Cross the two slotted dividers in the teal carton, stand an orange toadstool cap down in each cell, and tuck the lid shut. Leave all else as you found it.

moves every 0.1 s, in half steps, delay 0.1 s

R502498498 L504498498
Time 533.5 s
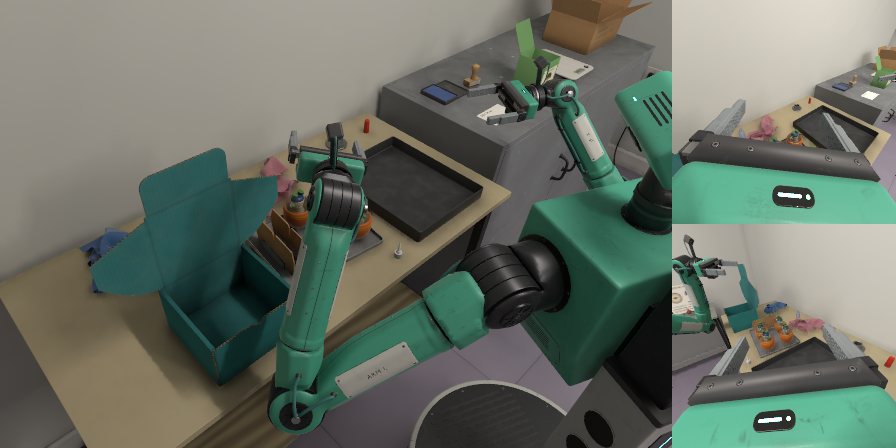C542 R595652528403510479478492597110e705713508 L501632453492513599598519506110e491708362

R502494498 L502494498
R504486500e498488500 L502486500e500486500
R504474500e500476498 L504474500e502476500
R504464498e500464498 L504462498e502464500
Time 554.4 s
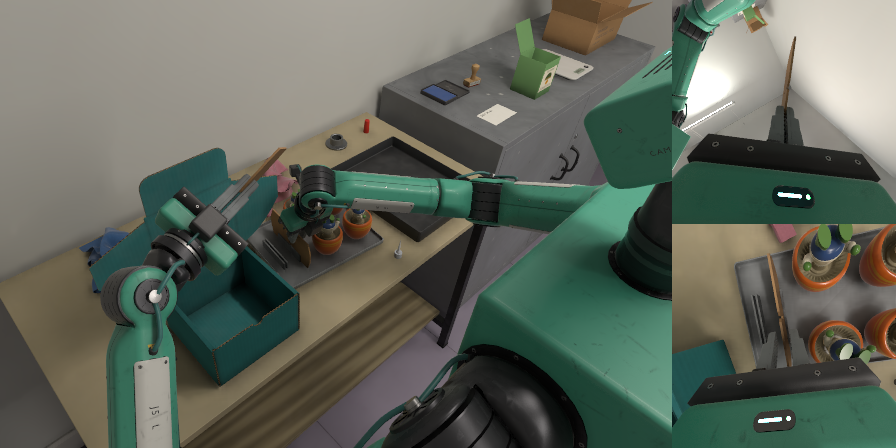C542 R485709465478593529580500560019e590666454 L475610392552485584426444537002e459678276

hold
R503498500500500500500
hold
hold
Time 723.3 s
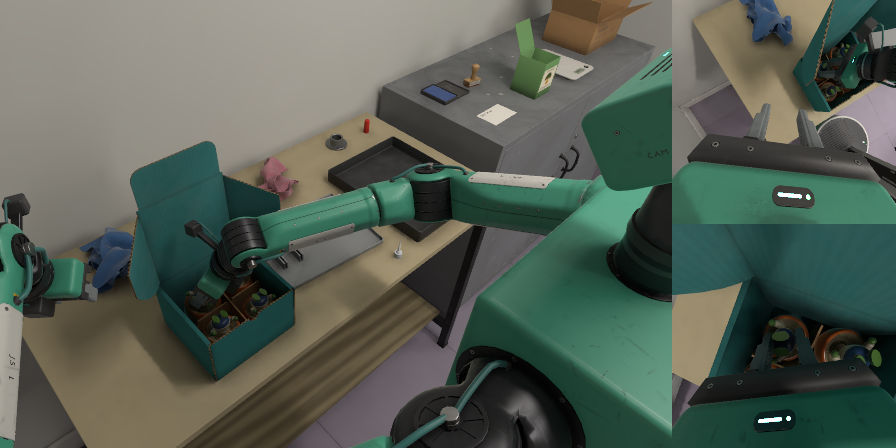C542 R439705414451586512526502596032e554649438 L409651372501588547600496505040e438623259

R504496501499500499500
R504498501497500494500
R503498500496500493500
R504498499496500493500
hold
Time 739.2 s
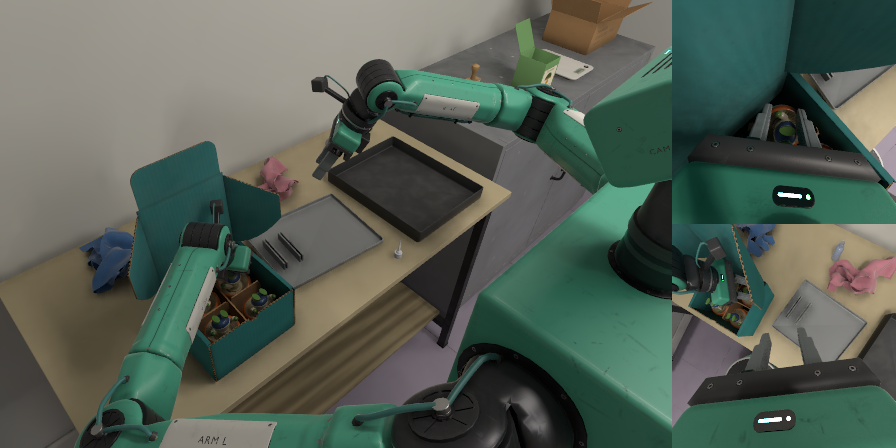C542 R497652455453588503512503599040e611626476 L455704436508586550599500485036e444654315

hold
L501498499500500500497
hold
L501498499500500500497
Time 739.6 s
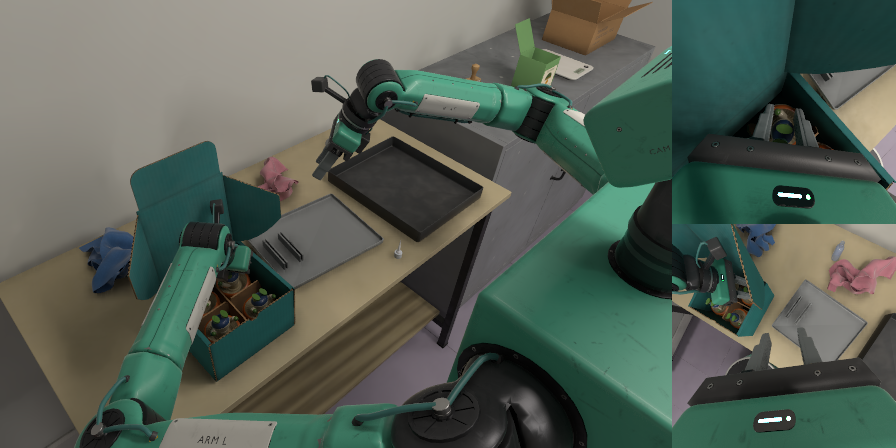C542 R497652455453588503512503599040e611626476 L455705436508586550599500485030e444654315

hold
L501498499500500500497
hold
L501498499500500500497
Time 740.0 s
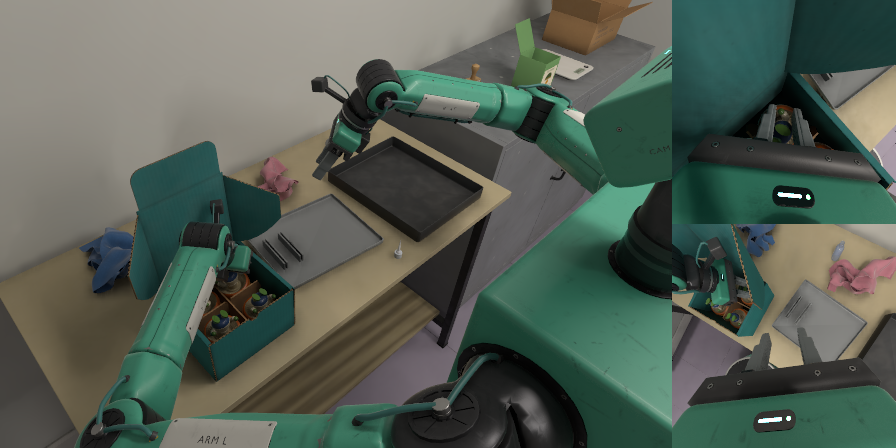C542 R497652455453588503512503599040e611626476 L455705436508586550599499485024e444654315

hold
hold
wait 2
L501498499500500500503
hold
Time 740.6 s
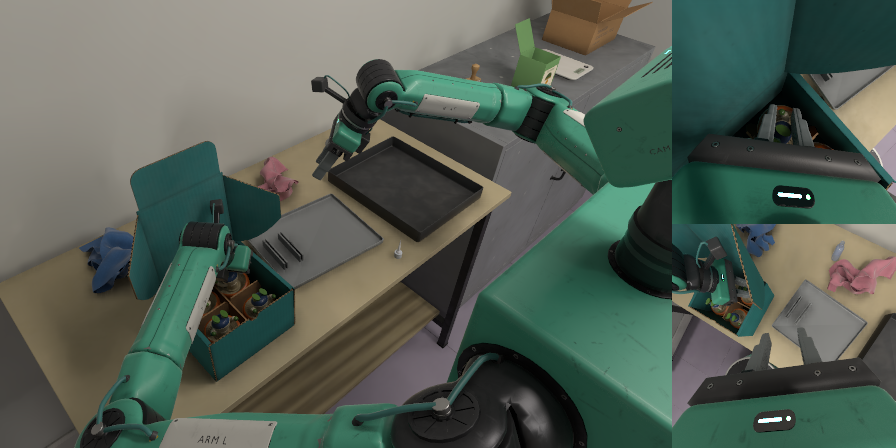C542 R497652455453588503512503599040e611626476 L455705436508586550599499485025e444654315

hold
hold
L501498499501500501503
hold
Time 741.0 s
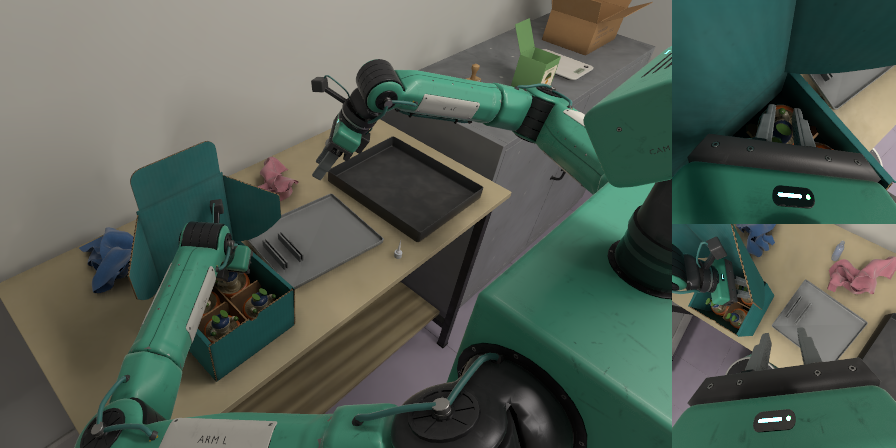C542 R497652455453588503512503599040e611626476 L455705436508586550599500485028e444654315

hold
hold
L501498499500500500503
hold
hold
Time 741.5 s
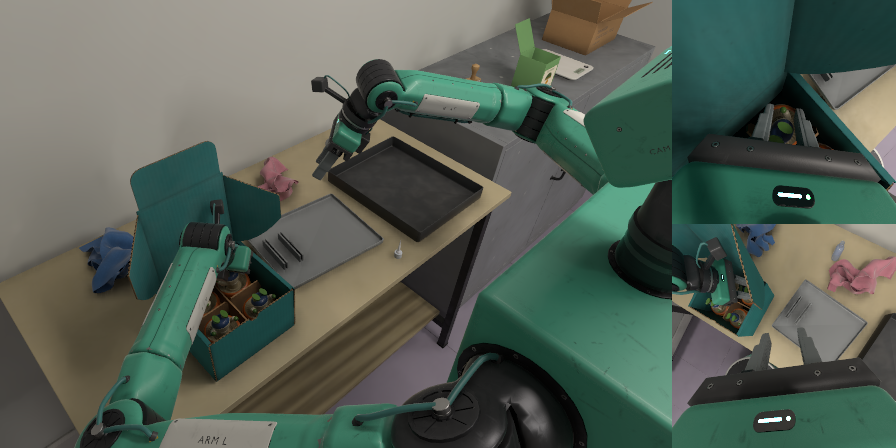C542 R497652455453588503512503599040e611626476 L455705436508586550599500485031e444654315

hold
L501496499500500500503
hold
hold
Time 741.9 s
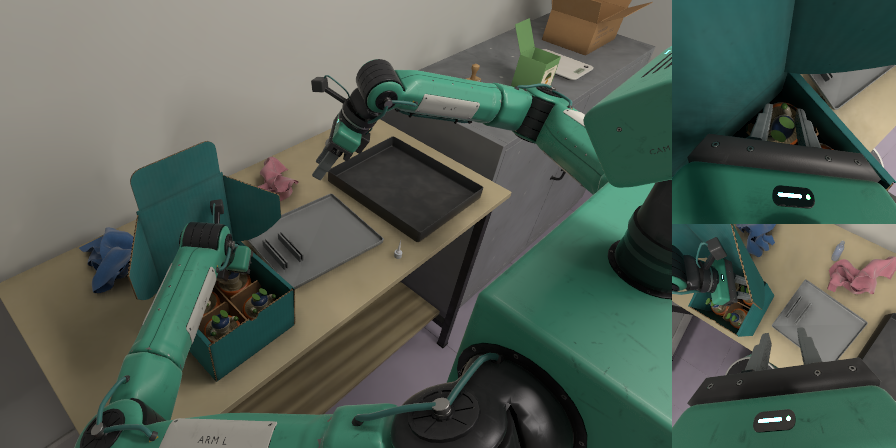C542 R497652455453588503512503599040e611626476 L455704436508586550599500485034e444654315

hold
L501498499500500500503
hold
hold
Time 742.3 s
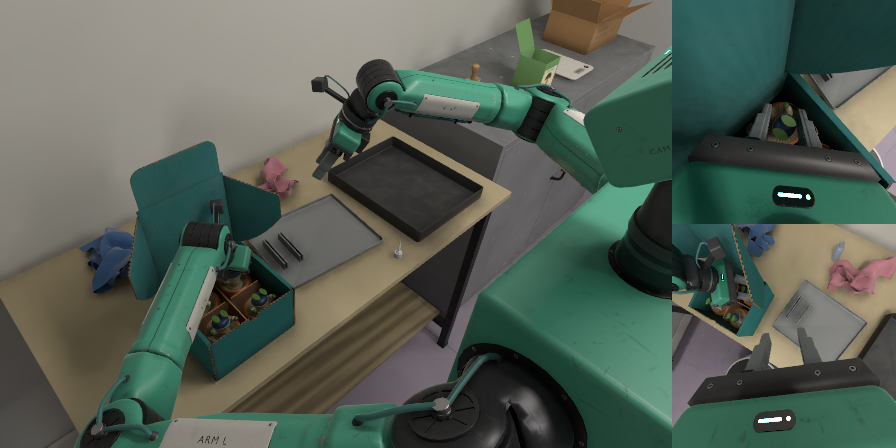C542 R497652455453588503512503599040e611626476 L455704436508586550599500485037e444654315

hold
L501498499500500500504
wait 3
L503496497
L503494497
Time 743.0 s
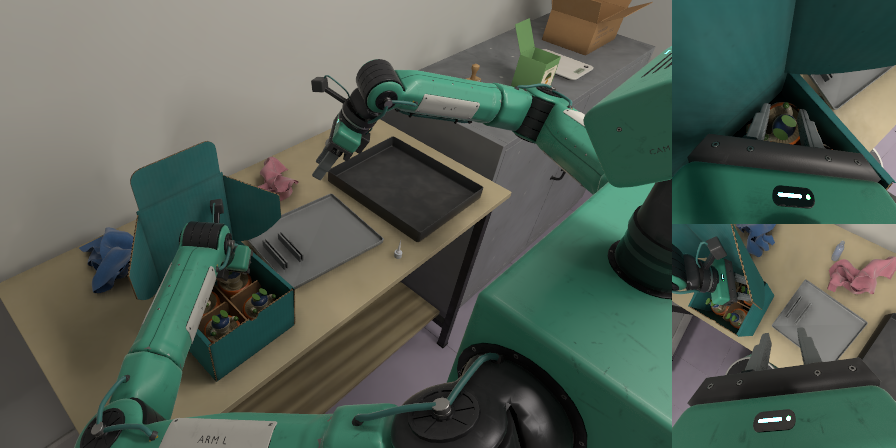C542 R497652455453588503512503599040e611626476 L455704436508586550599500485041e444654315

L501492496
L501490496
L501486496
L501482496
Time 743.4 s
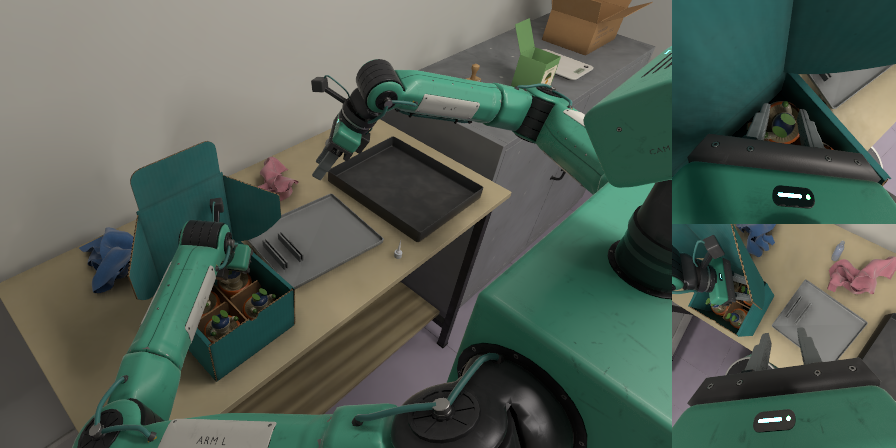C542 R497652455453588503512503599040e611626476 L455703435508586550599500485041e443653314

L501476493
L501472490
L500466486
L500458483
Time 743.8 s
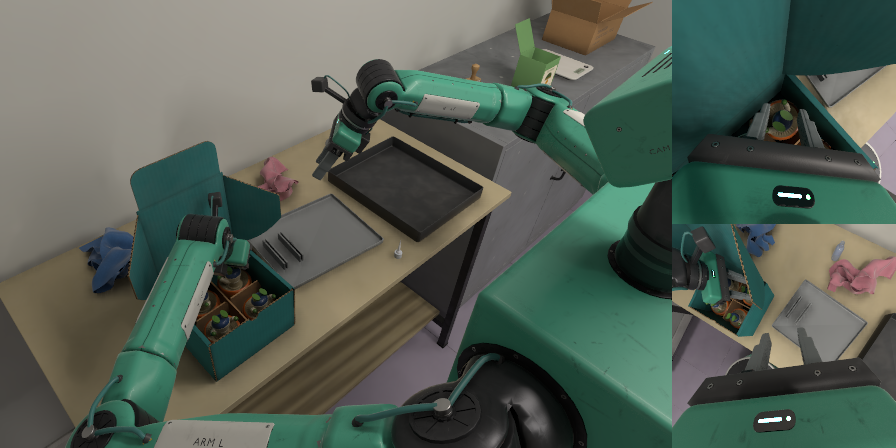C542 R497652455453588503512503599040e611626476 L455697434508586550599500485041e442651312

L497450480e486474489
L496444476500500500497
L490432462499496499500
L488420448499494499500
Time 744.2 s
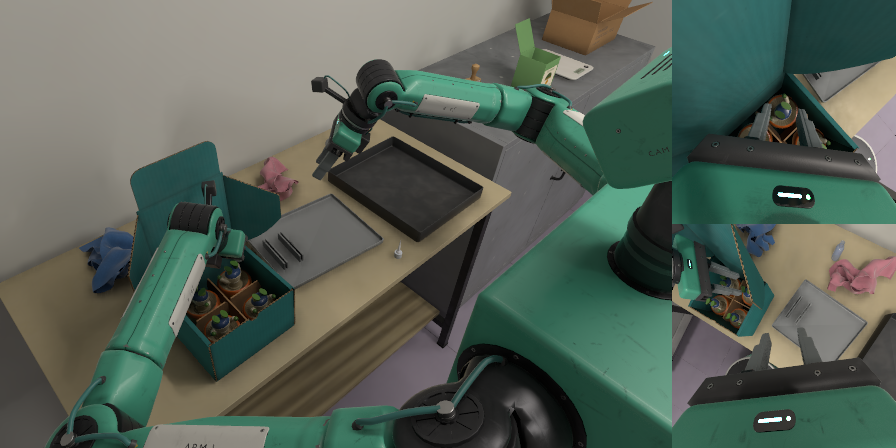C542 R497652455453588503512503599040e611626476 L453685428508586550599499486038e438645307

L485416439499492499500
L482416439497492497496
L478418441496492499500
L471422439497492500497
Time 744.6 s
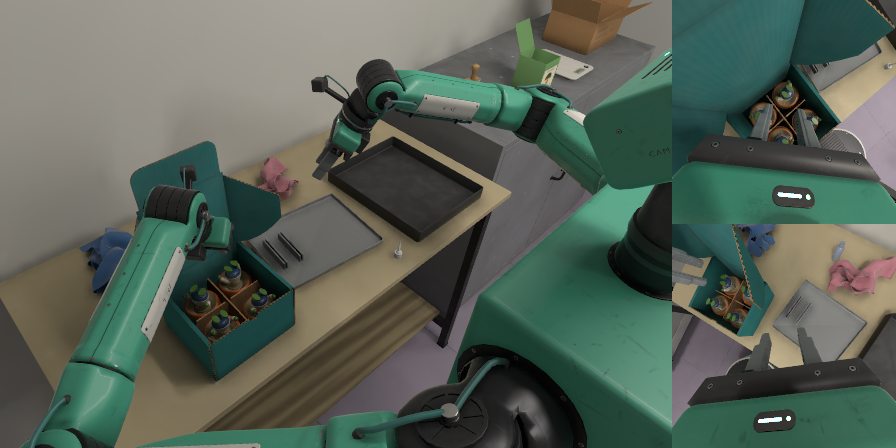C542 R497651455453588503512503599040e611626476 L449667415505587549600498492034e435636297

L459430436499492499500
R494498494500500500493 L447440435497492497497
R461496477 L434452439497490497500
R425496459499500499494 L424466443496490499500
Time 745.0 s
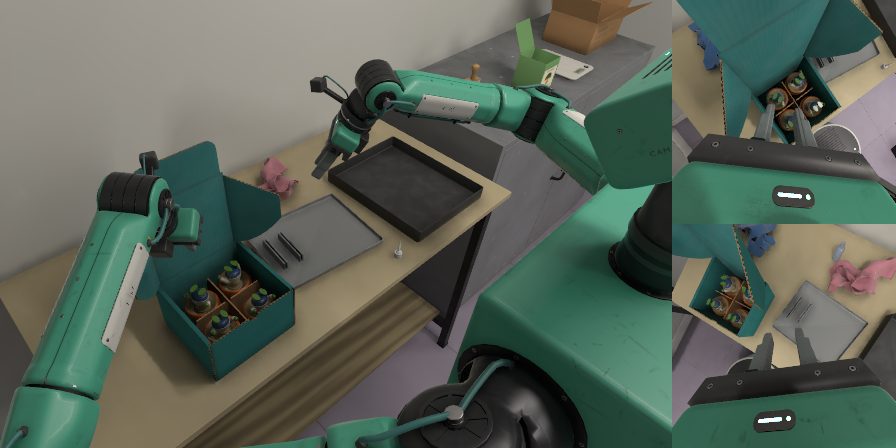C542 R494651453453588503512503599033e607626475 L437654401503588548600497499028e434630285

R405496450 L415480446497492500500
R411496453 L418490452499492499500
R448494470500500500500 L449494469
R487494490 L487496490500498500497
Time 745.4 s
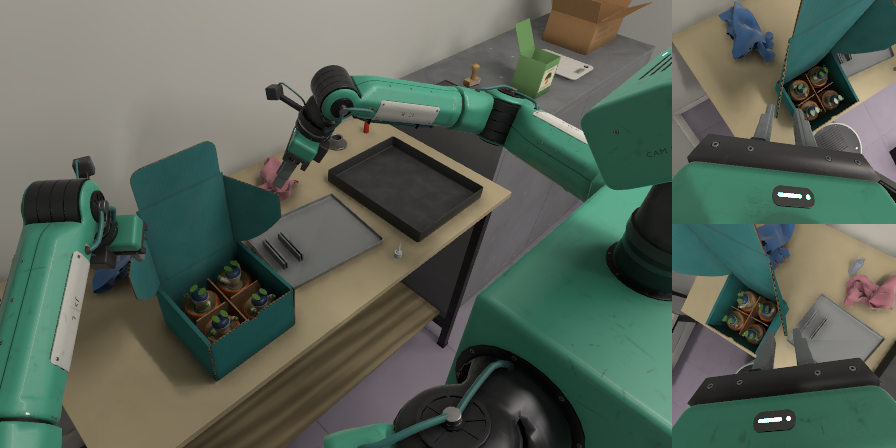C542 R476651444454589502512503599026e588625470 L420652392502588547600496505028e434627277

L507496501499500501497
hold
hold
hold
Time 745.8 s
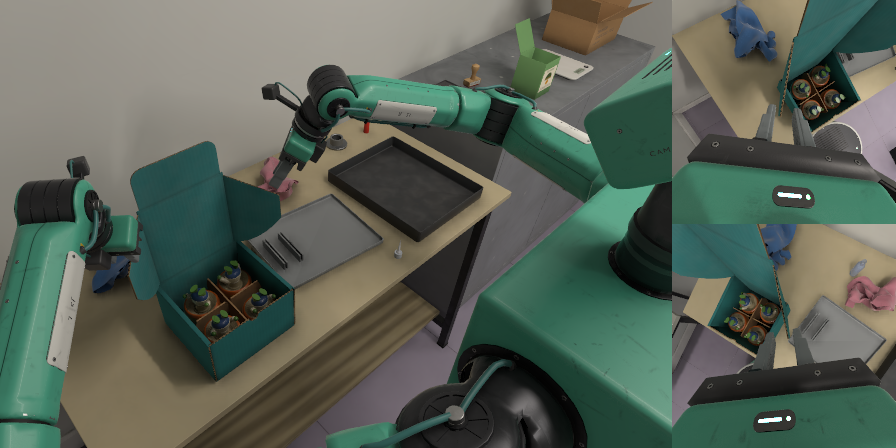C542 R476651444454589502512504599026e588625470 L421651392501589546600496504025e434627277

hold
hold
hold
hold
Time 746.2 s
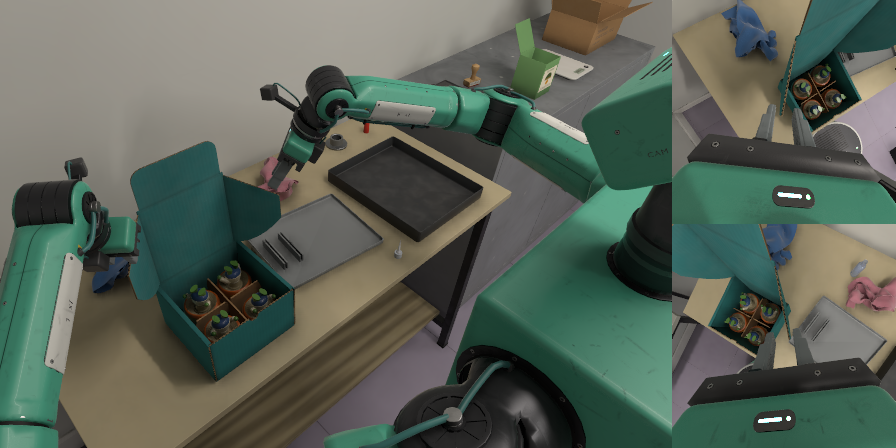C542 R476651444454589502512503599026e588625470 L421651392501589546600496505025e434627277

hold
L504498501
R504498501
hold
hold
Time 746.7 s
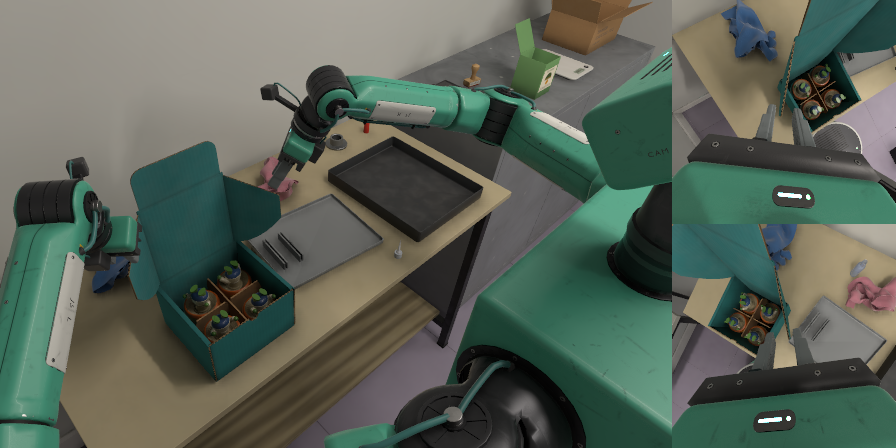C542 R476651444454589502512503599026e588625470 L421651392501589546600496505025e434627277

hold
R494516503501498501500 L503514508
R487532507501494501500 L501528516501500501500e500510511
R484538507 L501534518e500510514
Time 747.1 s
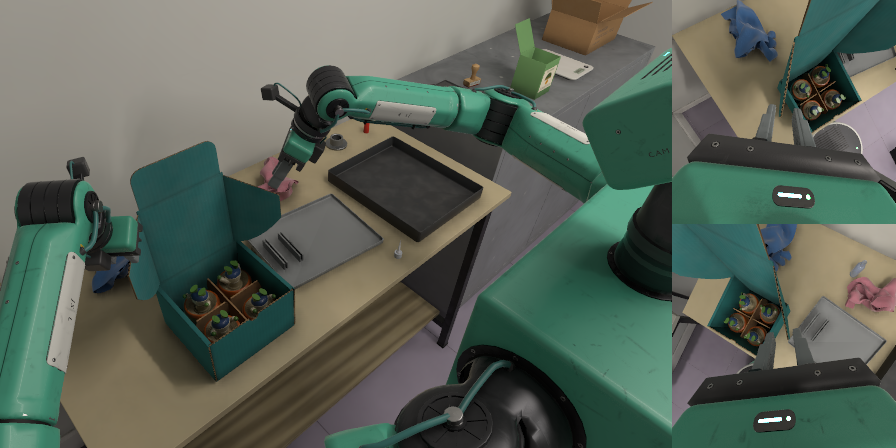C542 R475653445453588502510503599026e588626469 L421654393501589546600496504025e434628278

R486532506500496500500 L501528516e500510514
R490528501 L503524514
R490524501 L504520513
R489522500 L504520513
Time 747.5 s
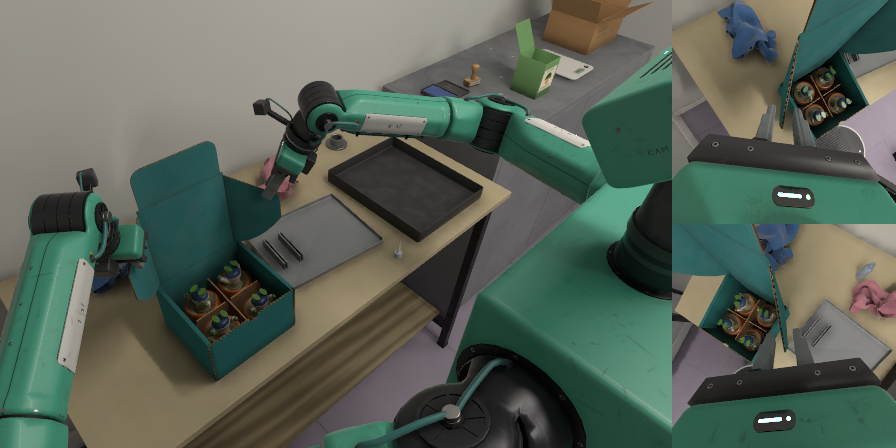C542 R472661446454589501508503600026e586629468 L421660397501588547600497504025e434630281

R492520500 L503520511
R497512500 L503512506
hold
R503498500
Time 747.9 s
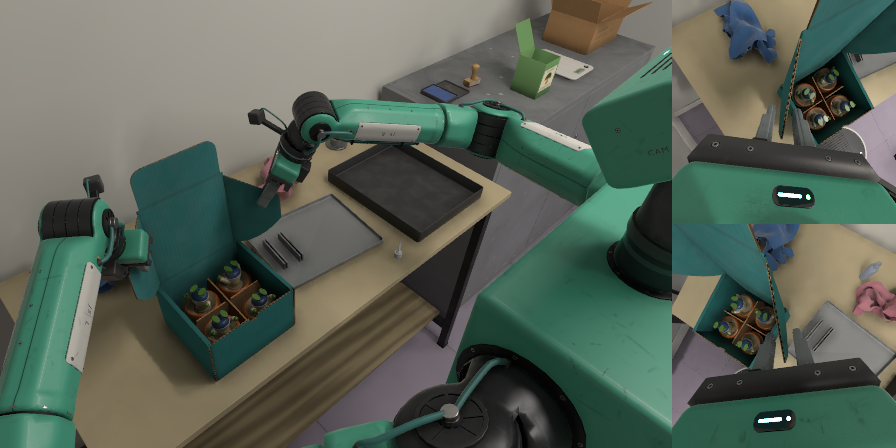C542 R470664446454589501508503600026e585631467 L421664399501588547600497504025e434632282

R503498500501500501497 L503496500500500500497
L503496500500500500496
R503498500500500500497 L503498500
L503498500501500501497
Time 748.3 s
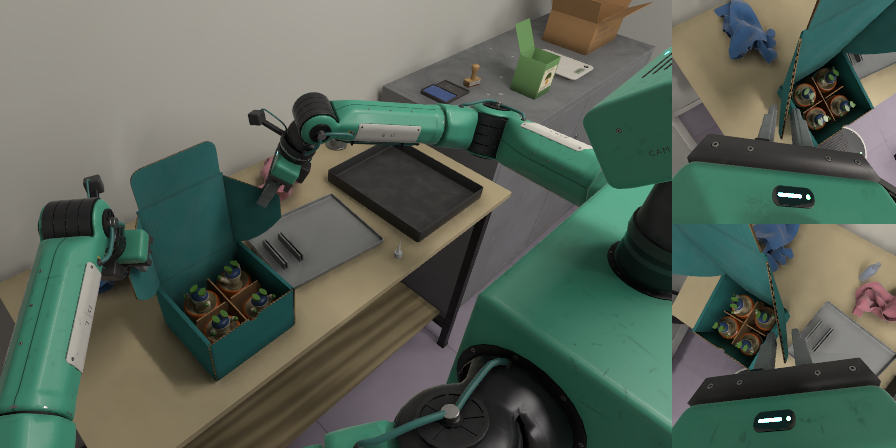C542 R470664446453588501508502600020e585631467 L421664399501588547600496504021e434632282

R504498499500500500497
R504498499 L503496500500500500497
R503498500500500500497
R503498500 L503498500500500500497
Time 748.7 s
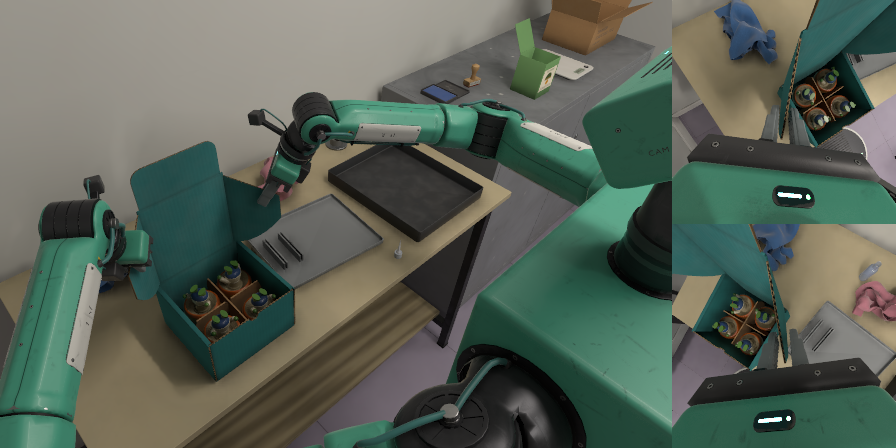C542 R470664446453589501508502600014e585631467 L421664399501588547600497504015e434632282

R503498500500500500497
L504498499500500500497
R504498499499500501497
L503496500499500501497
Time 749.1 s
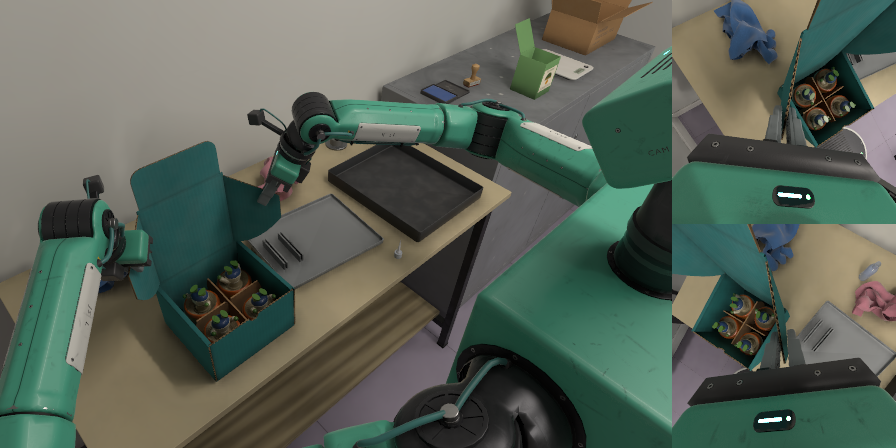C542 R470664446454589501508503600007e585631467 L421664399501588547600496504008e434632282

R503498500500500500497
hold
hold
hold
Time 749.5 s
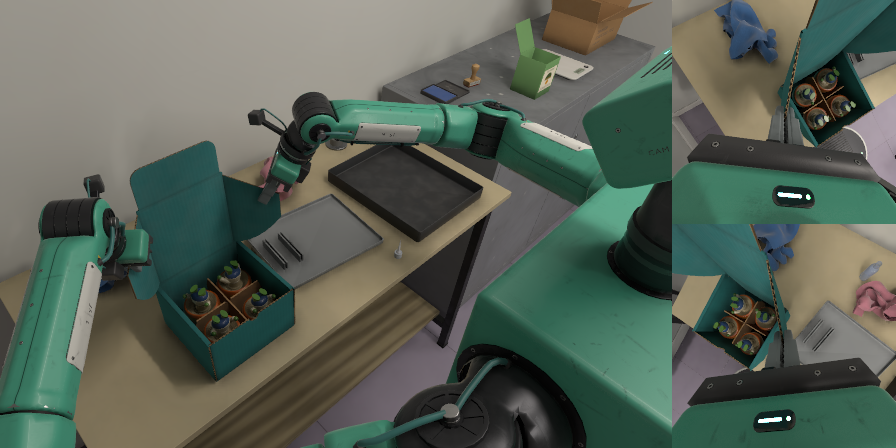C542 R470664446454589501508503600003e585631467 L420664399501589546600497505003e434631282

R504498496501506501500 L507498499501496501500
R503498492501512501500 L513498499501490501500
R503498486501518501500 L517498500501482501500
R501498482501524501500 L521498502501476501500
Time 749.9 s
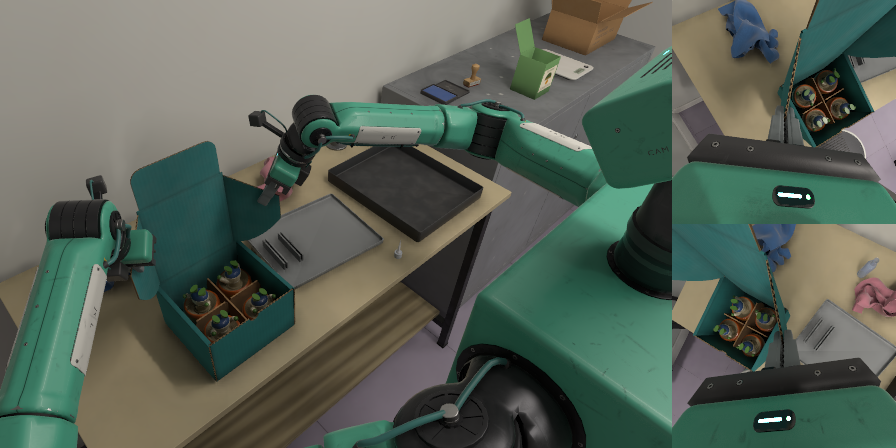C542 R470665444453588506516502599003e584631467 L422664399496588547599498512003e434632281

R500498480504526501500 L523498500501474501500
R500498480503526503500 L523498500501474501500
R500500480501526501500 L523500503501474501500
R499500482501526501500 L521500504500474503500
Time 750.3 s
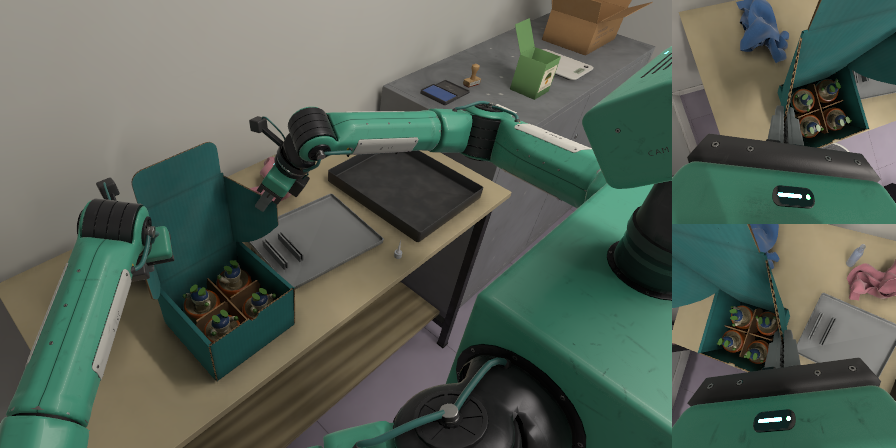C542 R469665440455588517536500593003e580631465 L426664399485587546595499532003e434632281

R499500482501526501500 L521500504500476503500
R497500483501524501500 L521500504501476501496
R499500487501518501500 L518500504501480501500
R500500492501512501500 L513500504501486501500
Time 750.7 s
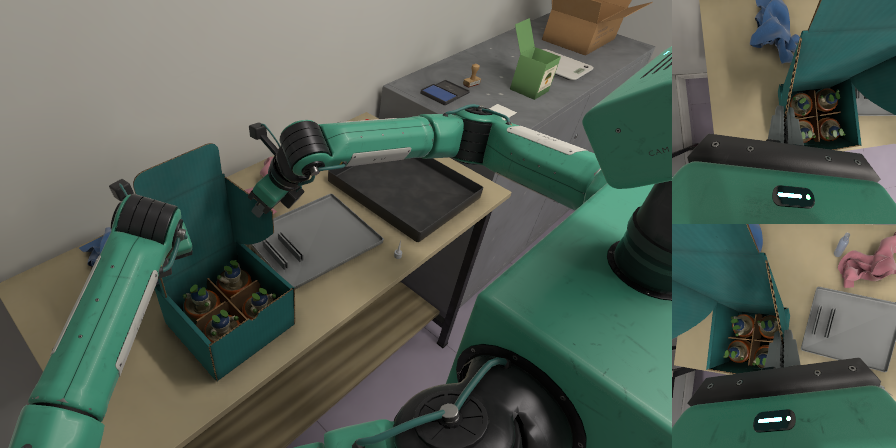C542 R468665437457587526552500586003e575631462 L430664400475586544587500549002e434633284

R501498496500506500500 L508500503500494500508
hold
hold
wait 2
R501498496 L506500500
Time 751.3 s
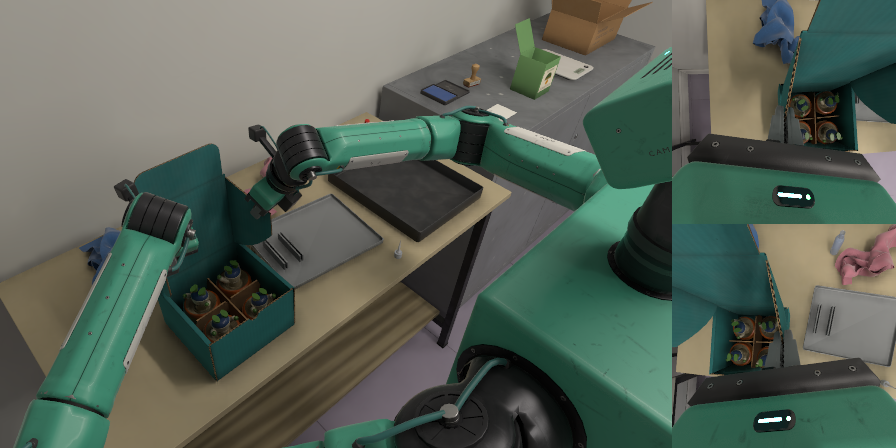C542 R468665436458586527554499584003e574631461 L431664400474586543586500551003e434634285

R500498494 L508500503
R496498490499500501500 L513500507501500499500
R493498487497500503500 L517500509503502497500
R493498484496500504500 L517500509504502496500
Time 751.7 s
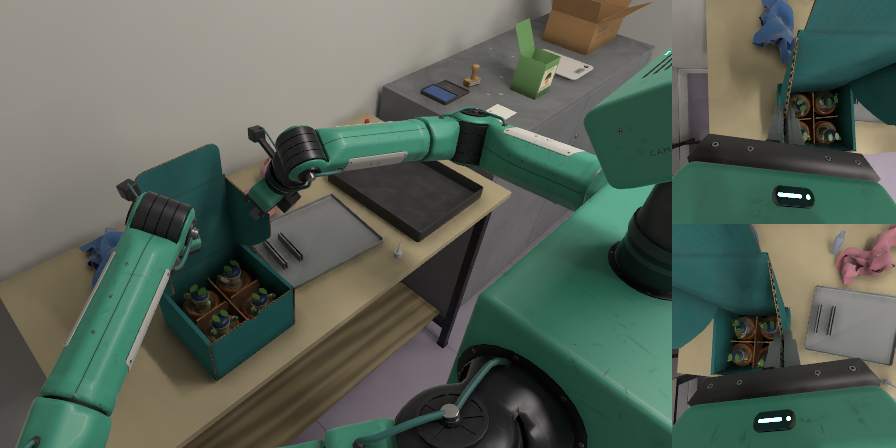C542 R467665435458586528555500583003e573631461 L432664401474586543585500552004e434634286

R493500482494498506508 L518500510504504493508
R494502477493496507500 L521502507506504492500
R497504477491494508508 L523504506507504493508
R504508476491494508508 L524508499507504493500
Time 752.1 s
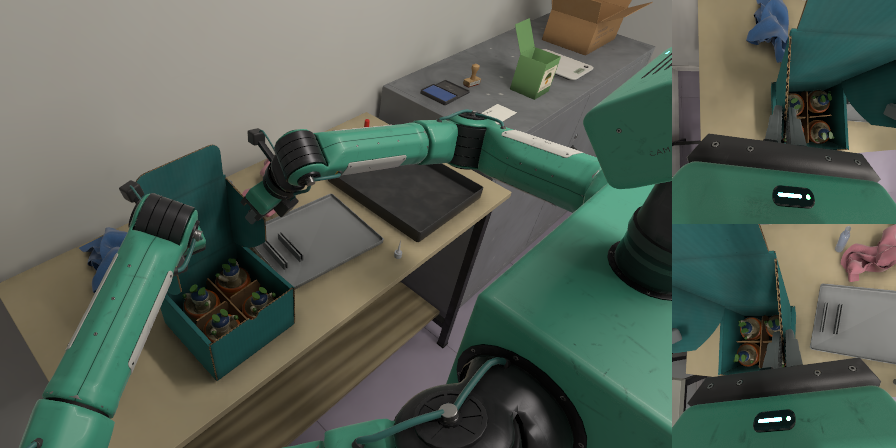C542 R466666432454585525556505583008e573633460 L435665402477585547585494553009e435635285

R510510476493496507508 L524512493507504493508
R510510479494498506500 L521512493507504496500
R507508484494498506508 L516508496506502497508
L510504499
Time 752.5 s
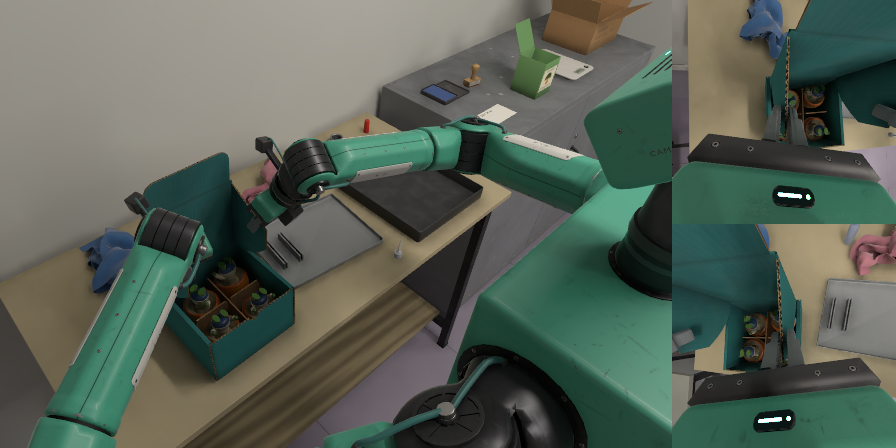C542 R467668429451584523555510583011e575637461 L438667400479584551585490552011e436637281

L507502501
R503500497
hold
hold
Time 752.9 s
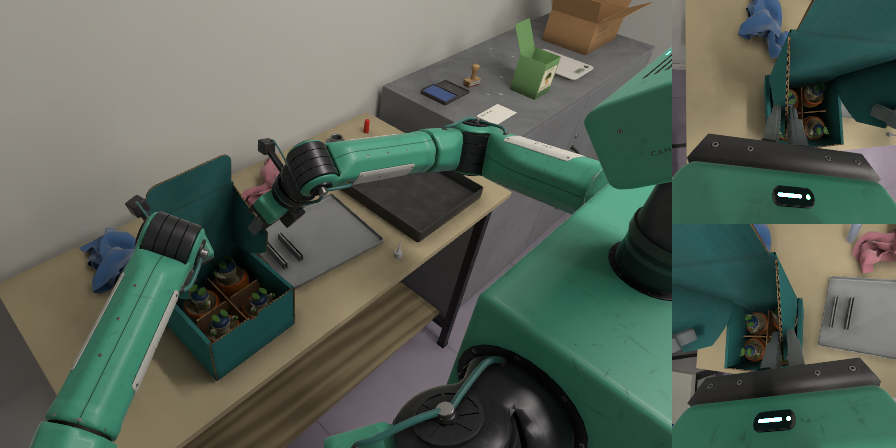C542 R468668428450584522555511583010e576637461 L438667400479584551585489552011e436637281

hold
R503502494499498501500 L508502500501502499500
R506506492497498503500 L511506497503502497500
R509512486497498506500 L514512494504504496500
R511516483497498506500 L517516492504504496500
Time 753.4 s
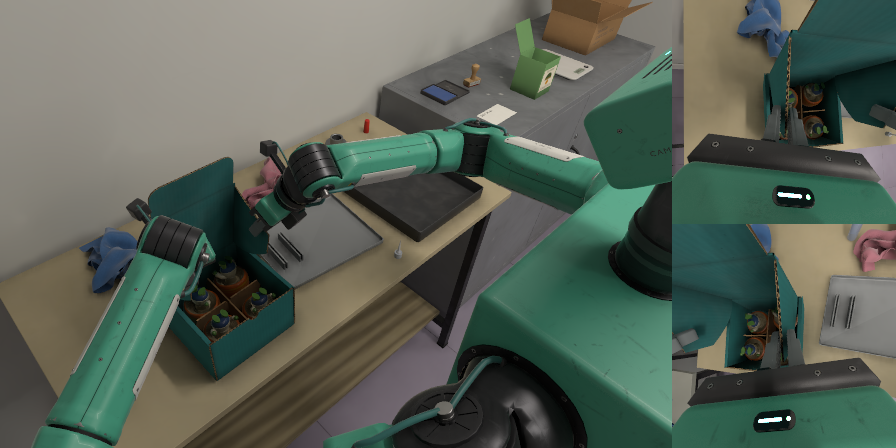C542 R469669427448583522555513583011e577639461 L440669399481583553585487552011e436637279

R513520482496498504500 L518518490507502496500
R513520485494498506500 L517520489
R513520485496498507500 L516520490504502496500
R511520486497498506500 L517520492504502496500
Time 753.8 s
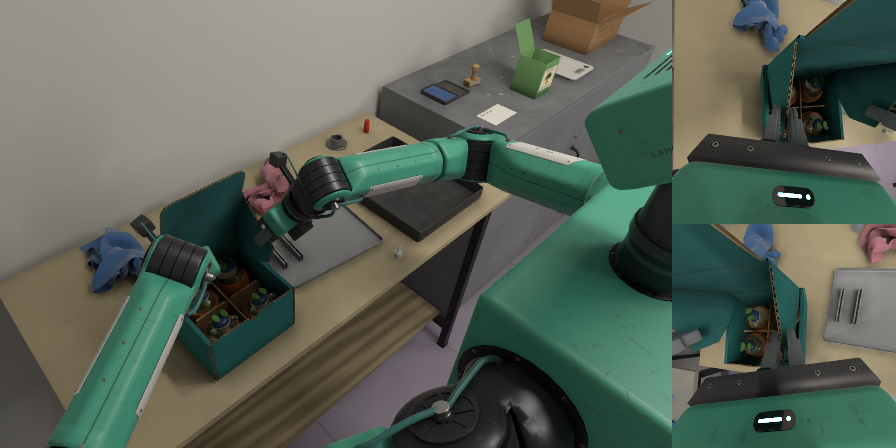C542 R471673424445581520554516582010e580643461 L442673396482581556584483551011e437639274

R511522486496498504500 L514522492506502497500
R511524486499498504500 L514522492504502499500e504504484
R511524489 L514524492503502500500e503502489
R511524489500498503500 L513522493503502503500
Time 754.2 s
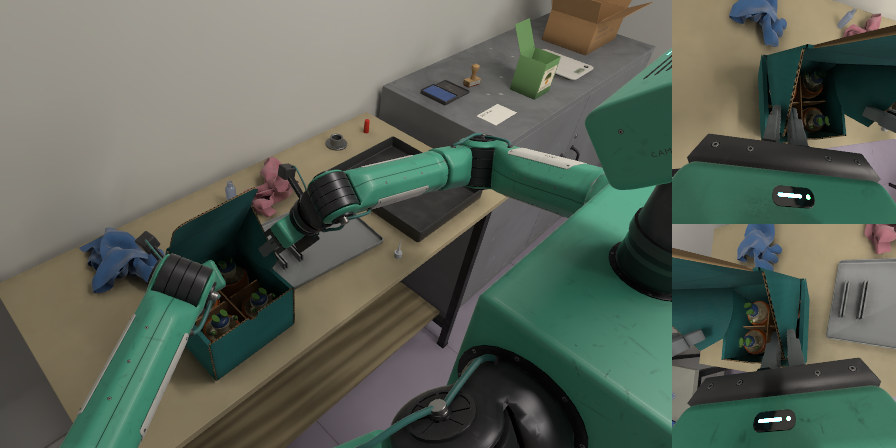C542 R473678422443580520554518582010e583647461 L445678394483579558584481551011e438640270

R510522490501498504500 L511522492503500503500
R510524490503500503500 L510522493504500501500
R510524493501500501500e506510497 L510524493
R509524494501500501500e507508499 L509524494501502501500
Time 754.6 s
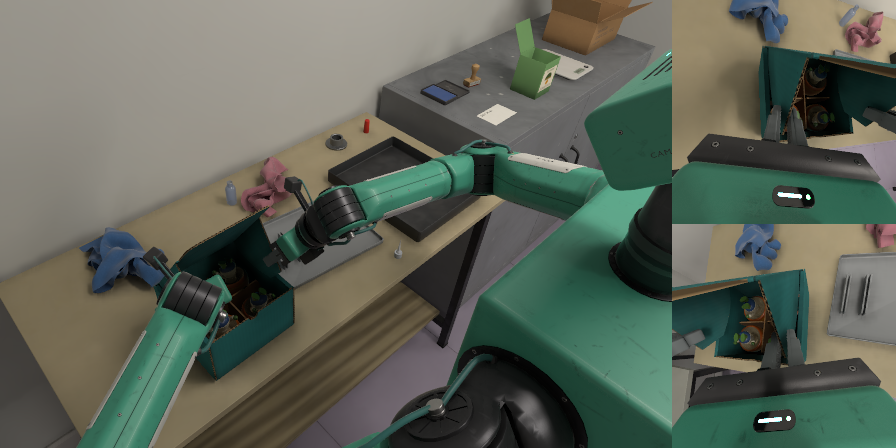C542 R475683420441578521554518583010e584650460 L446683392481578560584481550010e440641267

R508522497500500503500 L507522493501500501500
R508522497500500503500 L506522494501500501500
R508520497 L504518496
R506516497 L501516496501500501500
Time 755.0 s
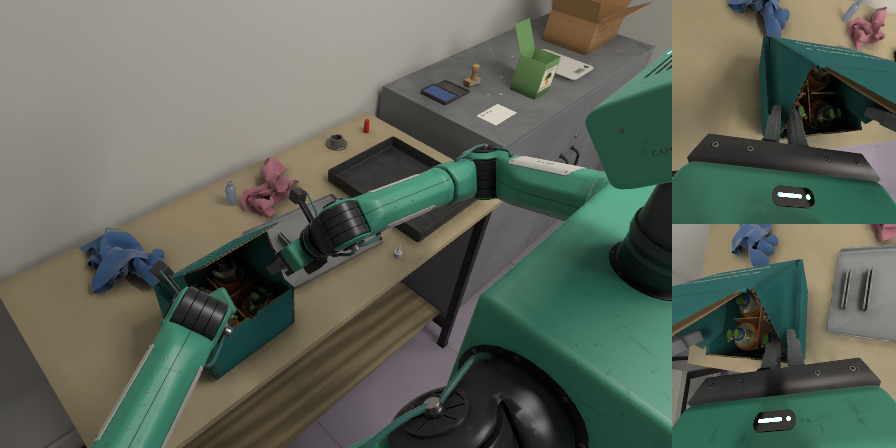C542 R477688419440577522554518583010e586653460 L447688391480577561585482550010e441643266

R507514499501500501500 L501514496
R506512500 L501512496
R506506500 L503508497500500500500
R504502501 L501504499
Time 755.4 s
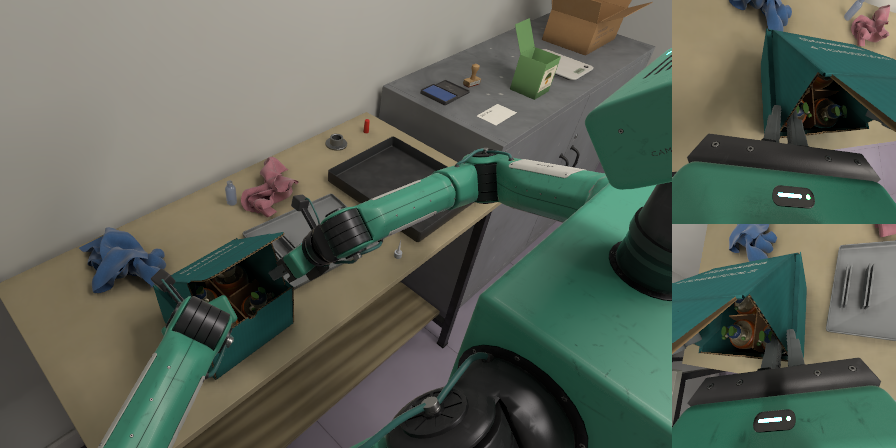C542 R477691419440576523554517583010e587654460 L447690390479576561585482550010e441643265

R503496503 L500498500
R503490503 L499490501
R501480504 L497480503499500499500
R500472506497498500500 L497472503
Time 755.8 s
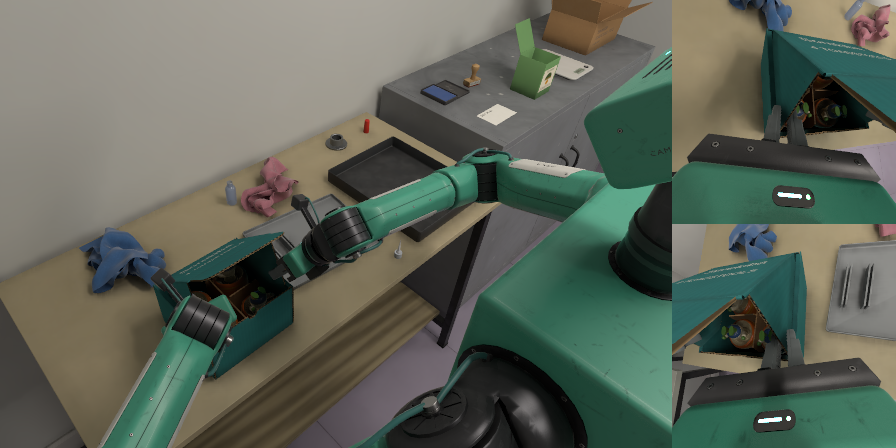C542 R477689420440577523554517583010e587653460 L447689390480577561584482550010e441643265

R499468507 L497468503499502499500
R499470507497500500500 L496470504
R500476506499500499500 L494476503499500499500
R500482506 L496482501
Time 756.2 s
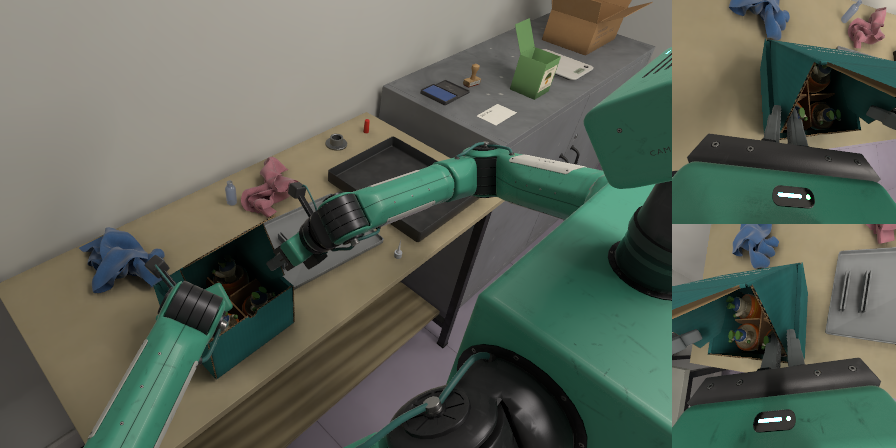C542 R476684421441578521554518583010e585650461 L446684391481578560585482550010e440641267

L500488500
hold
hold
hold
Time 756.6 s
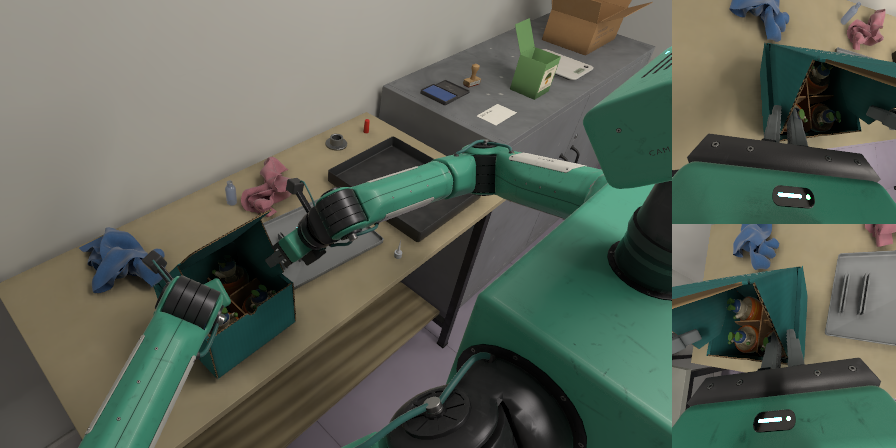C542 R476683421441578521553518583010e585650461 L446683392481578560584482550010e440641267

hold
R504498499500500503500 L501496499503500500500
R506498497 L503498497
R507500496500502503500 L504500496504498501500
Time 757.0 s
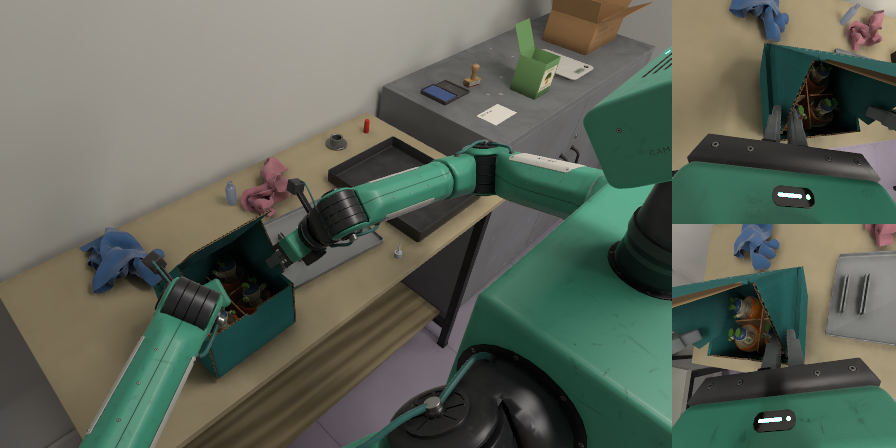C542 R476683421441578521553518583010e585650461 L446683392481578560584481550010e440641266

R506500497501502504500 L506500497
R506502497501502504500 L507502496504498501500
R504502496500502506500 L506502497
R504502496 L507502496503498500500
